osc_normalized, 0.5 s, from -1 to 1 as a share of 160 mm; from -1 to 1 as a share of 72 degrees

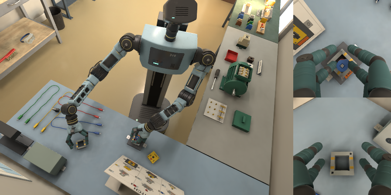R 624 -409 56, 62 35 -71, 49 -87 0, 72, tips 19 -44 131, 19 44 131, -19 44 131, -19 -44 131. L 533 -84 88, 26 -46 -85, -87 -49 0, 19, tips 19 17 131, 19 -18 131, -19 -17 131, -19 18 131. Base. Camera 869 -59 1119, -53 -1 -85, -17 98 10

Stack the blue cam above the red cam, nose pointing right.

[0.000, 0.000, 0.000, 0.000, 0.000, 0.000, -0.29, 0.000, 0.000, 0.000, 0.000, 0.000, 0.000, 0.000, 0.000, 0.000, 0.000, 0.000, 0.000, 0.001, 0.002, -0.099, 0.000, 0.000, 0.000, 0.65, 0.000, 0.000, 0.000, 0.000, 0.000, 0.000, 0.000, -0.006, 0.008, 0.000, -0.004, 0.009, 0.000, 0.000, 0.000]
